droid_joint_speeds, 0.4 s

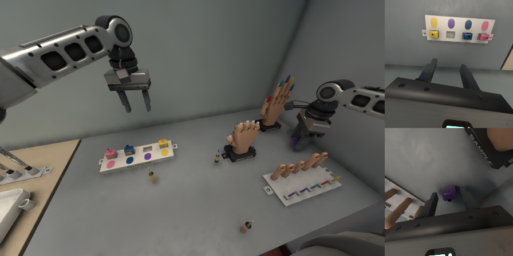R joints 98 92 -104 95 89 -84 128, 349 -521 36, 0 0 -100, 83 -56 0, 55. L joints 97 10 -80 60 91 -103 41, 537 51 172, 0 0 -100, 17 98 0, 56. Torso joints 305. Base. Head -16 41. Camera 121 -23 407, 73 -21 -65, -27 -96 0

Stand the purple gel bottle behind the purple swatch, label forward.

[0.00, 0.00, 0.00, 0.00, 0.00, 0.00, 0.00, 1.00, 0.00, 0.00, 0.00, 0.00, 0.00, 0.00, 0.00, 0.49, 0.000, 0.000, 0.000, 0.000, 0.00, 0.00]
